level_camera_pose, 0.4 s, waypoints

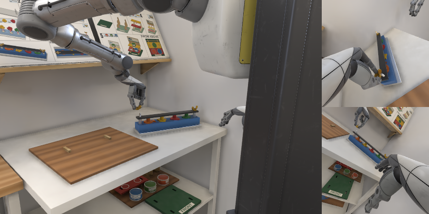R 302 354 965, -20 94 27, -56 -34 76, 104, tips 9 -10 133, 25 112 135, 7 113 135, -11 113 131. L -102 285 1094, 0 100 1, -74 1 -67, 4, tips 16 -37 134, 17 -65 135, 7 -48 68, -11 -47 60. Base. Camera 415, 0 25 97, 100 -2 0
R575588491480594527444466576104t500500500i500500500m500500500r500500500 L474571523500600501426501433004t500500500i500500500m500500500r500500500 B500500500

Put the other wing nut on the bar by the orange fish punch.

R575588491480594527444467576104 L477574525500600501421501439000t501487496i502511497r500501500
